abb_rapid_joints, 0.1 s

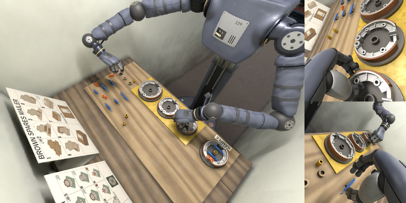R joints 65 48 -75 46 125 -98 -125, 524 -369 144, 1 24 -97, -44 87 21, 31, tips 15 24 124, 23 69 125, 6 70 126, -10 40 66, -22 39 59. L joints 19 36 -45 112 47 -61 -10, 430 87 65, -1 -1 -100, -53 85 -1, 17, tips 16 -30 124, 24 -63 125, 6 -62 125, -10 -43 56, -22 -42 51. Torso joints 786. Base. Camera 806 239 800, -39 -40 -83, -75 66 3
T_ROB_R: MoveAbsJ [65.0,48.4,-74.7,45.5,125.4,-98.0,-125.1], vmax, fine, tool0;
T_ROB_R: g_MoveTo 31.1;
T_ROB_R: Set_thumb [14.6,23.5,124.0];
T_ROB_R: Set_index [23.4,69.2,125.2];
T_ROB_R: Set_middle [6.2,70.0,125.9];
T_ROB_R: Set_ring [-10.0,40.1,65.9];
T_ROB_R: Set_little [-21.5,38.9,59.4];
T_ROB_L: MoveAbsJ [19.5,36.5,-44.6,111.5,46.9,-60.9,-10.3], vmax, fine, tool0;
T_ROB_L: g_MoveTo 17.0;
T_ROB_L: Set_thumb [15.8,-30.2,124.2];
T_ROB_L: Set_index [24.0,-62.6,125.0];
T_ROB_L: Set_middle [6.2,-61.8,125.4];
T_ROB_L: Set_ring [-10.0,-43.3,55.5];
T_ROB_L: Set_little [-21.8,-41.9,51.0];
Set_torso [785.9];
Set_base [0.0,0.0,0.0];

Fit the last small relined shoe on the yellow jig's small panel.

T_ROB_R: g_MoveTo 31.2;
T_ROB_R: Set_thumb [14.7,23.0,124.0];
T_ROB_R: Set_index [23.4,69.1,125.3];
T_ROB_R: Set_middle [6.2,70.1,125.8];
T_ROB_R: Set_ring [-10.1,40.2,65.6];
T_ROB_R: Set_little [-20.8,38.8,59.0];
T_ROB_L: MoveAbsJ [19.2,36.3,-44.8,110.8,46.8,-60.2,-10.8], vmax, fine, tool0;
T_ROB_L: g_MoveTo 2.1;
T_ROB_L: Set_thumb [17.1,-53.6,115.6];
T_ROB_L: Set_index [22.1,-51.0,121.1];
T_ROB_L: Set_middle [5.5,-51.7,121.1];
T_ROB_L: Set_ring [-10.1,-43.6,55.4];
T_ROB_L: Set_little [-21.3,-41.9,51.0];
